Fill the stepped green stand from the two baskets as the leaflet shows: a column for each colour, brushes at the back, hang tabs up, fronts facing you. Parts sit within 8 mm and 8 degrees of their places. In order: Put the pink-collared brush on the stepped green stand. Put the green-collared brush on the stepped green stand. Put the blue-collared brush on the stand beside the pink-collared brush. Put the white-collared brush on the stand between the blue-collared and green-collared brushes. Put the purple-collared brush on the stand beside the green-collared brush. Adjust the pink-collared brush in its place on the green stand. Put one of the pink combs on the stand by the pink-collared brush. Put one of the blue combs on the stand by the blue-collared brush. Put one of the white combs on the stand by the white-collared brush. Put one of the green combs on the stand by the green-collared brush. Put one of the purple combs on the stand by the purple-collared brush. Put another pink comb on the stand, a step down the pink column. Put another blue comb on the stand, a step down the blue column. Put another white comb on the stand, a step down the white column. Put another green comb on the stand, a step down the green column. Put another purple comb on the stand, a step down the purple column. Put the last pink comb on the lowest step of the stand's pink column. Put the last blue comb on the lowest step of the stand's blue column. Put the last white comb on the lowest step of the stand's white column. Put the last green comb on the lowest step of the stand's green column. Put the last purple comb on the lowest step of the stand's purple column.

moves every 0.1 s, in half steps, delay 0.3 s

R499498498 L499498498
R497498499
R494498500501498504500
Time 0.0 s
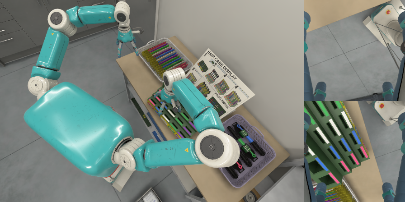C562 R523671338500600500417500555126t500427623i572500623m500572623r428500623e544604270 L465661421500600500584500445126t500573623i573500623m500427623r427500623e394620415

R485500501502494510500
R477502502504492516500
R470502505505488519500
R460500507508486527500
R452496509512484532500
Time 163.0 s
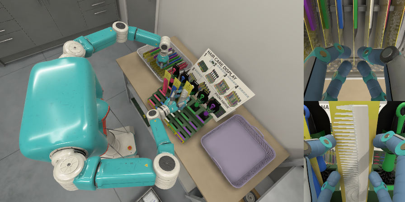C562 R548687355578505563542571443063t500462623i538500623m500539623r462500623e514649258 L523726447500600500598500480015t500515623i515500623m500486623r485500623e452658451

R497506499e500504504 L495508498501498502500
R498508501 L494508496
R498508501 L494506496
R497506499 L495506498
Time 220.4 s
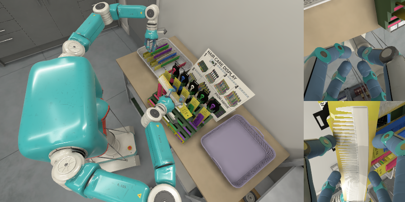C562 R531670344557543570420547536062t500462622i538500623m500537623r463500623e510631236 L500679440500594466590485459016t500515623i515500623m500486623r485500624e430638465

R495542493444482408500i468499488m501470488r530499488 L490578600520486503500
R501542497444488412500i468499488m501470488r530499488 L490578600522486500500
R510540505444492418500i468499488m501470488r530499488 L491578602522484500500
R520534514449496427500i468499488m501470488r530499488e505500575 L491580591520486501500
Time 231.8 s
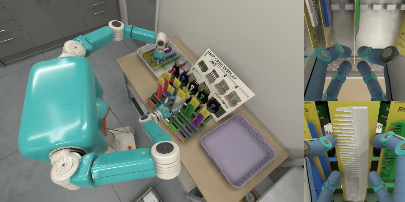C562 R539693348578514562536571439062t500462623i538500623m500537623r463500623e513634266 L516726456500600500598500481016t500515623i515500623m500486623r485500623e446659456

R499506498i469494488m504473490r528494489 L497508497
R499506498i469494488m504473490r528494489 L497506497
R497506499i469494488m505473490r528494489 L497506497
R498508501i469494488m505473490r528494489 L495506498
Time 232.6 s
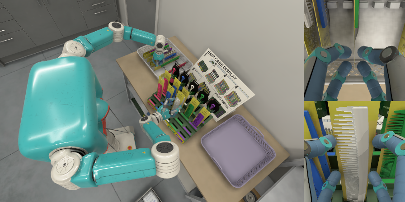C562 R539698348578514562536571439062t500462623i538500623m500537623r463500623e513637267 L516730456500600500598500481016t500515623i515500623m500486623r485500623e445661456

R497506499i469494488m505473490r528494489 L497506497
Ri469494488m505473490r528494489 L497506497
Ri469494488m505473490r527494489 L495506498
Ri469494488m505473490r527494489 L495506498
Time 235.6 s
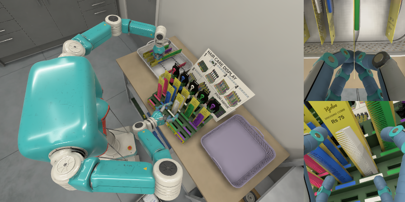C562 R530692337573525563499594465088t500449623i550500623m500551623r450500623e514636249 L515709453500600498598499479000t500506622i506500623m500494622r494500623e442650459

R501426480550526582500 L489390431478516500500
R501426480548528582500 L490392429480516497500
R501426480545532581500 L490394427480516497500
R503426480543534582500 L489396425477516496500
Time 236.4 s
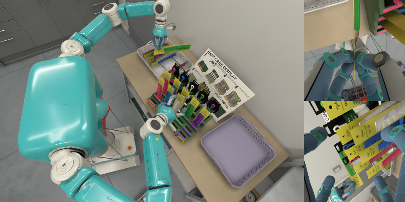C562 R531662329552550569415525546088t500449623i550500623m500551623r449500623e502620221 L511661427500596472591489461000t500506622i506500623m500494622r494500623e445634457

R501430491528544586500e487472499 L485438392473518491500
R500434504527546588500e497474516 L486452388475518490500
R499440526523548590500e511478534 L486468383475516490500
R498448541518550587500e520478552 L484484382475514490500
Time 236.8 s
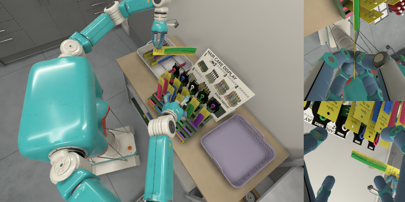C562 R531646325539559571438460568088t500449623i551500623m500551623r449500623e496612216 L509642406500589455585477453000t500506622i506500623m500494622r494500623e450629453

R498454556514550584500e523476566 L484494389475514490500
R499462565511550581500e524478574 L487496402479512491500
R498474569508546574500e521482578 L490498427485508493500
R499486566506538562500e517486573 L493498452489504493500
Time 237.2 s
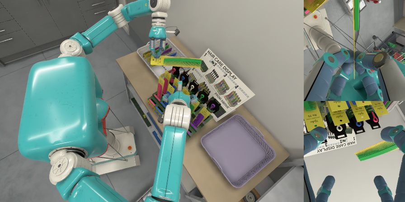C562 R531634329522567571504426568088t500449623i550500623m500551623r449500623e497607223 L506635381499580440577462448000t500506622i506500623m500494622r494500623e456631448

R500500558502526540500e515498558 L495498476494502496500
R499510543501514521500e511502541
R498510522
hold
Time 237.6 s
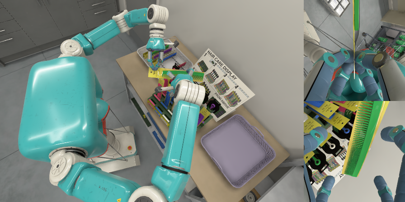C562 R531628343508570571562441551088t500449623i550500623m500551623r449500623e502603239 L504635364499572431571451448000t500506622i506500623m500494622r494500623e461635444

R497498499500500500500
hold
R498500501
R497516514500504504500
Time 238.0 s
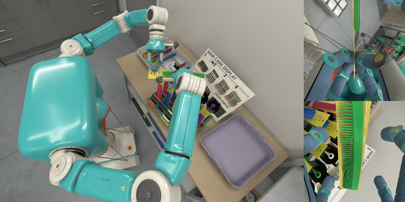C562 R532630349506570571571447547088t500449623i550500623m500551623r449500623e503603244 L504635363499571430570450449000t500506622i506500623m500494622r494500623e461635444

R495532526498506507500
R496534529498506505500
R497526527t500507500i495500500m500494500r506500500
R497514516
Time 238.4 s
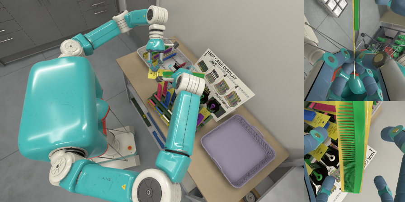C562 R531633351505571571573449545088t500449623i550500623m500551623r449500623e504604245 L504635363499571430570450449000t500506622i506500623m500494622r494500623e461635444

Ri495500500
R497498499t500504500i495500500m500495500r505500500
Rt500504500i495500500m500495500r505500500
Rt500504500i495500500m500495500r505500500
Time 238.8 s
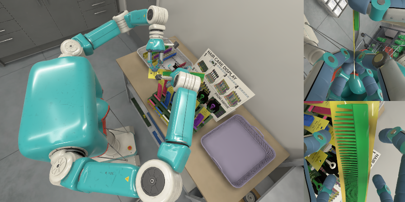C562 R531638356505571570575451544078t500455623i547500623m500546623r454500623e505605250 L504635363499571430570450449000t500506622i506500623m500494622r494500623e461635444

Rt500505500i495500500m500495500r505500500
Rt500505500i495500500m500495500r505500500
Ri493500499m500493499r507500499 Lt500485490i478501484m500519487r522501485
Rt500513497i479500495m500480495r520500495 Lt500495498i493500497m500506497r507500497
Rt500522493i468500489m500468489r531500489 L496496501t500501500i501500500m500499500r499500500
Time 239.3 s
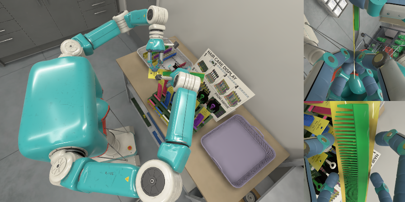C562 R531639356505571570575451544068t500460623i542500623m500541623r459500623e505605250 L504635363499571430570450449000t500506622i506500623m500494622r494500623e461635444

Rt500524492i467500488m500467488r533500488 L496494501t500502500i502500500m500498500r498500500
R498498494501500502500 L498490507t500503499i503500499m500497499r497500499
R497502474501502502500t500522493m500470489 L498476522t500504499i504500499m500496499r496500499
R497510452501508504500i468500488 L497468544501500502500t500506499i506500499m500495500r494500499
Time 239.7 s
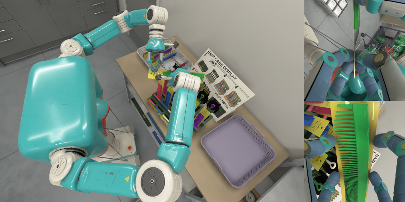C562 R531639356506571570575451544062t500462623i539500623m500538622r463500622e505605250 L504635363499571430570450449003t500508624i508500624m500492623r492500624e461635444

R501524446505528509500r530500489 L494486570506496504500i505500500m500496501
R505540456512546515500e477476451 L492512588510494505500t500503500m500497501r497500500
R506544470515550518500 L491534589513492506500m500498501
R507542478515548518500 L491544578513492506500t500500501
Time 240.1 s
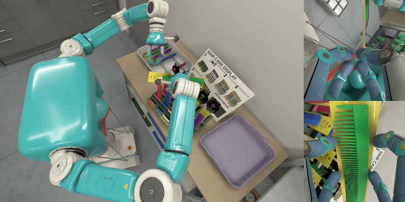C562 R531641349508571570578452539061t500462623i538500623m500537622r463500622e505605245 L504631370499572430571451449012t500513622i512500623m500488622r487500623e460633445

R508540480516546515500 L492548569513494506500
R506534483518540515500 L493544560513494506500
R501530487518532513500e495496498 L492538552510494505500
R501528487516530513500e519542478 L494534547510494505500
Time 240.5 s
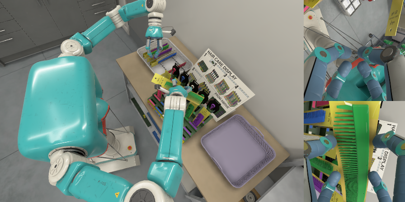C562 R534650343526565572592460503061t500462623i538500623m500537622r463500622e500600237 L503639389500578437576459449016t500515623i515500623m500486623r485500623e451634453

R505528485518530513500e534576466 L497536548510494505500
R512536481527538515500e540606457 L495546566512492504500
R512548476537548518500e537626456 L490562587517490504500
R511546477541548519500 L489564590517490506500
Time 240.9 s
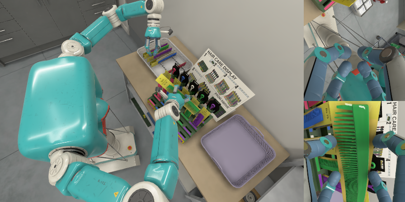C562 R535657340537559572593471477061t500462623i538500623m500537622r463500622e499599236 L502648400499583444579466449016t500515623i515500623m500486623r485500623e445637458

R508536480538538516500 L489554574515490505500
R506534483535532515500e509612478 L492546565512490504500
R505534485535528515500e499640481 L492544563512492504500
R507536485537526514500e484670480 L492544565512492504500
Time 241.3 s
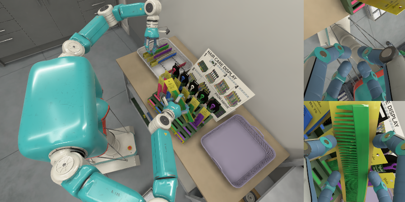C562 R537668335553546571582493444061t500462623i538500623m500537622r463500622e506623227 L500661418499588453584475452016t500515623i515500623m500486623r485500623e437640462

R508538482539526513500e467678485 L493546562512492504500
R510538481541526512500e447676494 L493546567514492503500
R511540483545524513500e422684508 L490554576514490503500
R515546484551524515500e395688527 L488560583516488503500
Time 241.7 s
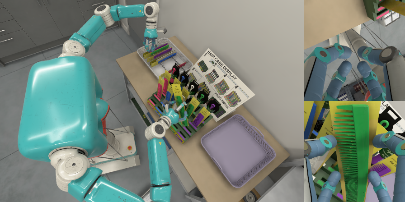C562 R539675332563534570568518429061t500462623i538500623m500537622r463500622e506652223 L499671432499592461588482456016t500515623i515500623m500486623r485500623e431641465

R526546497552522515500e389666552 L489568592518486504500
R540540515550518513500e403628579 L490572600518486504500
R540532526538514509500i468499489m501470489r530499489e426588583 L491576606520486503500
R531522525527508505500i468499489m501470489r530499489e446556573 L489578609520486501500
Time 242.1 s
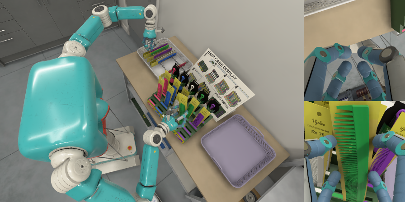C562 R543685329573518566551550430061t500462623i538500623m500537622r463500622e490691224 L497684449499596471592489461016t500515623i515500623m500486623r485500623e427643466

R516510515516504503500i468499488m501470489r530499489e469532548 L488578605520486501500
Ri469499489m501470489r530499489 L487578603520484501500
Ri469498489m501470489r530498489 L490578593520486501500
R498496501i469498489m501470489r530498489 L491578578519488499500
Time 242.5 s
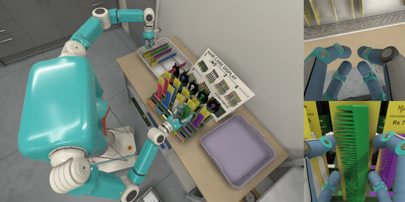C562 R551691333577506563542570442061t500462623i538500623m500537622r463500622e474711240 L495701473500599484595496470016t500515623i515500623m500486623r485500623e425647467

Ri469498489m501470489r530498489 L493570550515490499500
Ri469498489m501470489r530498489 L497556520508494499500
Ri469498489m501470489r530498489 L499534503
Ri469498489m501470489r530498489 L499512498
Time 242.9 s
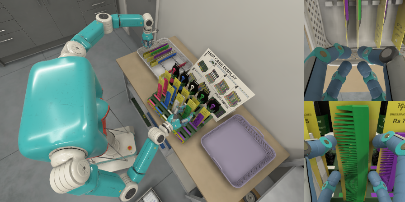C562 R551691334578505563542570443061t500462623i538500623m500537622r463500623e472713243 L493719492500600497598500480016t500515623i515500623m500486623r485500623e427654466

Ri469498489m501470489r530498489
Ri469498489m501470489r530498489
Ri469498489m502470489r530498489
Ri469498489m502470489r530498489
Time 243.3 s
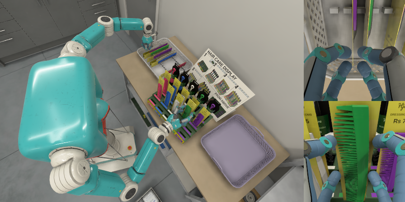C562 R551691334578505563542570443061t500462623i538500623m500537623r463500623e473713243 L493725493500600499598500481016t500515623i515500623m500486623r485500623e428658465

Ri469498489m502470489r530498489
R497500499499500503500i469498489m502470489r530498489 L497502499
R496502500497500503500i469498489m502470489r530498488e495502504 L495506498
R496502500497500503500i469498489m502470489r530498488e492504507 L493508498
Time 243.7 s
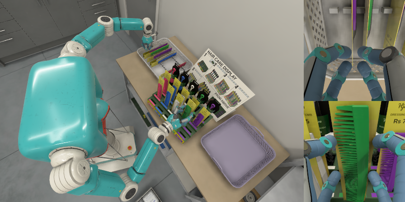C562 R551691334578505563542570443061t500462623i538500623m500537623r463500623e473713243 L493725493500600500598500481016t500515623i515500623m500486623r485500623e428658465

R495500498497500503500i469498489m502470489r530498488e494504507 L493508498
R495500498496500506500i469498489m502470489r530498488e496504506 L493508498
R495502498496500506500i469498489m502470489r530498488e496504506 L495506498503500501500
R494502500497498503500i469497489m502470489r530497488e494504507 L495506498
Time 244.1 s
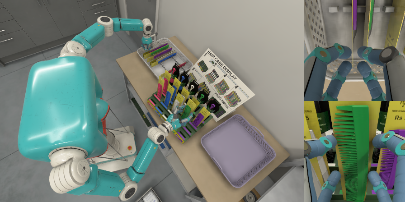C562 R550692334577508563540570441061t500462623i538500623m500537623r463500623e472713244 L493727493500600500598500481016t500515623i515500623m500486623r485500623e428658465

R494504500497498503500i469497489m502470489r530497488e492506507 L494506496
R496504500i469497489m502470489r530497488e490506508 L493506498
R497506499i469497489m502470489r530497488e486508509 L493508498
R499506498i469497489m502470489r530497488e485508510 L495508498
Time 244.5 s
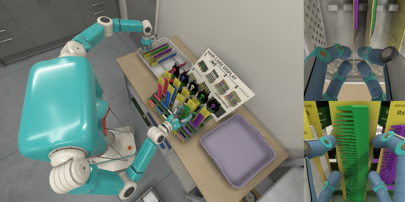C562 R550693333577513563538570440061t500462623i538500623m500537623r463500623e471714245 L492729492499600501598501481016t500515623i515500623m500486623r485500623e427659465

R500506500i469497489m502470489r530497488e486508509 L497506497
R498508501i469497489m502470489r530497488e487508511 L497506497
R497508499i469497489m502470489r530497488e485508510 L497506497
R499508498i469497489m502470489r530497488e485508510 L497506499
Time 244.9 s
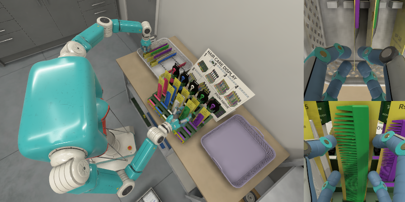C562 R549695333576514563538570439061t500462623i538500623m500537623r463500623e468715247 L491731492500600501598501481016t500515623i515500623m500486623r485500623e426660465

R500506500i469497489m502470489r530497488e487508511 L497506499
R498508501i469497489m502470489r530497488e487508511 L495508498
R497506499i469497489m502470489r530497488e486506509 L495506498
R497506499i469497489m502470489r530497488e486506509 L495506498
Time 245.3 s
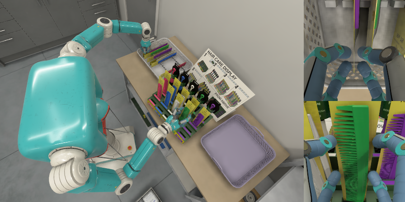C562 R549698333576514563537570439061t500462623i538500623m500537623r463500623e465717249 L490733492499600501598501481016t500515623i515500623m500486623r485500623e426661465

R500508500i469497489m502470489r530497488e488504509 L497506497
R500508500i469497489m502470489r530497488
R498506501i469497489m502470489r530497488
Ri469497489m502470489r530497488 Lr500500501
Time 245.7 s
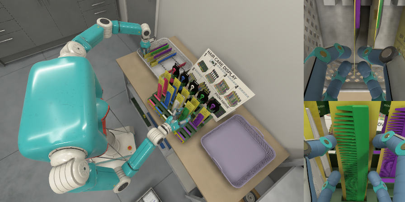C562 R549700333576514563538570439061t500462623i538500623m500537623r463500623e462718251 L490735491500600501598501481016t500515623i515500623m500486623r485500623e425661465

Ri469497489m502470489r530497488
Ri469497489m502470489r530497488
Ri469497489m502470489r530497488
R499502498i469497489m502470489r530497488 Lt500495500i496500500m500504500r506500500
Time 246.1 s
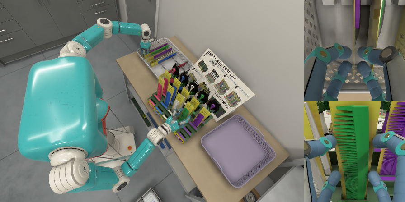C562 R549701334576514563537570439061t500462623i538500623m500537623r463500623e461719251 L490735491500600501598501481016t500515623i515500623m500486623r485500623e425662465

R499514498i469497489m502470489r530497488 L501498502
R499524498i469497489m502470489r530497488 Lt500495499i495500500m500505500r506500499
R499524498497500499500i469497489m502470489r530497488 Lt500494500i495500500m500505500r507500499
R499518498t500515496i479498494m502480494r520498494 Li495500500m500505500r506500500
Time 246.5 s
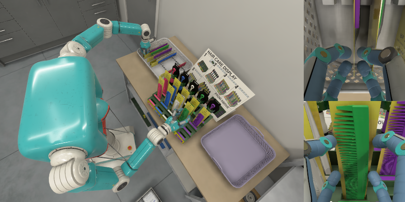C562 R549702333576514563537570439061t500462623i538500623m500537623r463500623e461719251 L490735491499600501598501481013t500513623i513500623m500487623r487500624e425662465

R499510498t500503499i495499499m500495499r505499499 Lt500495500i495500500m500505500
R501504497500502500500t500499500i501500500m500501500r499500500 Lt500494496i491500495m500509495r509500494
Rt500498500i502500500m500503500r497500500 Lt500486490i480500486m500520486r521500485
Rt500497500i503500500m500504500r496500500 Lt500480484i471500476m500529476r530500474
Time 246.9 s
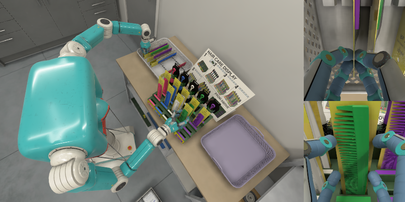C562 R549707334576514563538570439061t500462623i539500623m500537623r463500623e459720251 L490735491500600501598501481004t500508624i509500624m500491624r492500625e426662465

Rt500496500i504500500m500507500r493500500 Lt500480485
R492496495t500491500i509500500m500509500r491500500 L499490498
R474496482r492500500 L500470500
R458488469496498500500t500496500i504500500 L498448501
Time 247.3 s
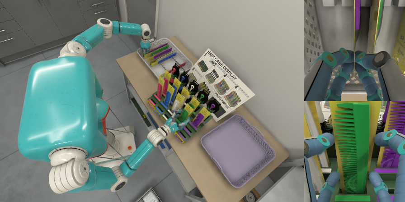C562 R550707333577514562537570439068t500458623i542500623m500540623r460500623e459720252 L490735491499600501598501481000t500506622i506500622m500494622r494500623e426662465

R451458465483494496500t500497500i503500500m500505500r495500500e501494444 L497428499
R454428474471488490500r497500500 L499412496
R469412490456480485500 L501392491497502499500
R482406504446472482500 L502378482496504500500
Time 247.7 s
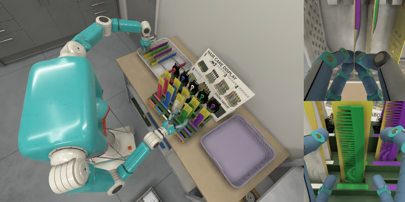C562 R544706329576516563538568437083t500451623i549500623m500547623r452500623e455721248 L490728492499600501598501481000t500506622i506500622m500494622r494500623e425659466

R488404509443468479500e642402462 L504374466492506501500
R488404509443466479500e635384473 L504380449487508500500
R488404509447464477500e617376482 L507388433485512499500
R488404509451460478500 L507396423482514498500
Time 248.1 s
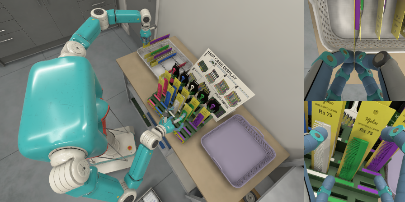C562 R538687327568529567556538427088t500449623i551500623m500550623r450500623e471712236 L490705488500600499598500479000t500506622i506500622m500494622r494500623e421649468

R490404508454456479500 L508402414482514498500
R490402508456454478500 L509406411480514499500
R489404511459452477500 L509406409480514499500
R489406511464448477500 L509408411480514497500
